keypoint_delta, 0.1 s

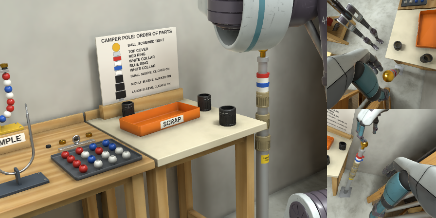R 626 201 1493, 0 100 0, -18 0 98, 119, tips 21 -14 152, 30 130 154, 6 130 155. L 406 191 1706, 9 87 49, 14 -50 85, 63, tips 21 -16 153, 30 -100 154, 6 -100 154. Camera 1367, -2 29 96, 100 7 0

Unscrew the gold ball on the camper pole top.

R500500500t500500500i500500500 L484521504521498499504502494t500500500i500500500m500500500
